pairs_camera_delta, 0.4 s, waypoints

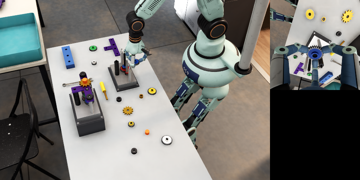R 0 -140 1440, 0 67 74, -95 23 -21, 37, tips 0 -27 132, 23 13 131, -22 13 132. Base. Camera 1147, 1 -67 -75

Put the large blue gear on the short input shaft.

position x=-44 y=-26 z=+39 rotation rx=+0.4 ry=-0.1 rz=+0.2 grip=-15 thumb thumb_x=+0 thumb_y=+5 thumb_z=-2 index index_x=-7 index_y=-4 index_z=-3 middle middle_x=+7 middle_y=-4 middle_z=-3 | base forward=+0 left=+0 turn_left=+0.0
